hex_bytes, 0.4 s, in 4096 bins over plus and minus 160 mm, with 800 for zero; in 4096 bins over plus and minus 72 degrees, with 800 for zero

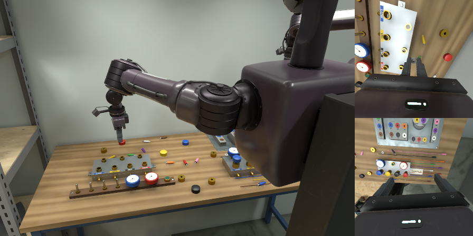R 480 328 1022, 0 100 0, 94 0 35, 110. L -256 550 956, 0 100 1, -35 -1 94, 14. Base. Camera 673, 0 42 91, 100 -1 0

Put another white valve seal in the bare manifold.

8377F98117FF7FA8000008068288208067FF800EB27CC7A2824
